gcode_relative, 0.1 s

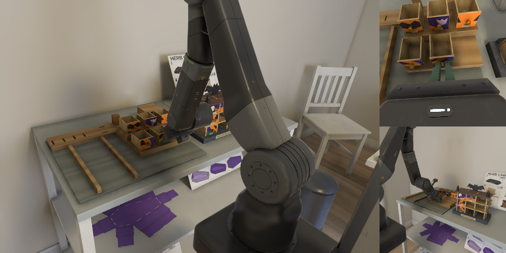R 535 -48 59, 71 -1 -71, -2 -100 0, 10. Base. Camera -162 448 547, 68 -58 -45, -62 -78 7

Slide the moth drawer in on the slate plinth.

G91 G1 X-4.4 Y-3.4 Z1.9 A0.0 B0.0 C0.0 S0.2
